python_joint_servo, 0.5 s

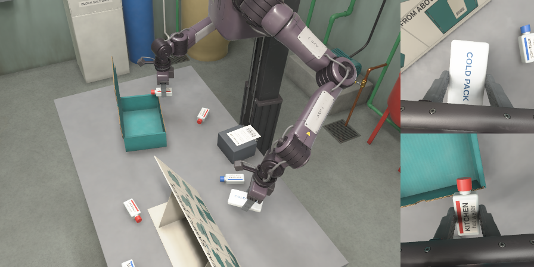R joints -17 11 -32 111 20 -91 27, 308 -93 120, -1 0 -100, -22 -98 0, 35. L joints -54 32 47 94 -67 -17 8, 159 520 115, 21 -14 -97, -54 -84 0, 58. Torso joints 932. Base. Camera 537 1154 1118, -22 -68 -70, -96 27 3
right.servo_j([-0.297, 0.194, -0.563, 1.936, 0.342, -1.589, 0.469])
right.gripper.move(0.035)
left.servo_j([-0.940, 0.552, 0.812, 1.648, -1.175, -0.303, 0.142])
left.gripper.move(0.058)
torso.move(0.932)
base.move(0.000, 0.000, 0.000)

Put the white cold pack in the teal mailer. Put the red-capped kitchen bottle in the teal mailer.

right.servo_j([-0.060, -0.009, -0.416, 1.489, 0.206, -1.431, 0.283])
right.gripper.move(0.031)
left.servo_j([-0.871, 0.415, 0.621, 1.965, -1.104, -0.578, 0.424])
left.gripper.move(0.052)
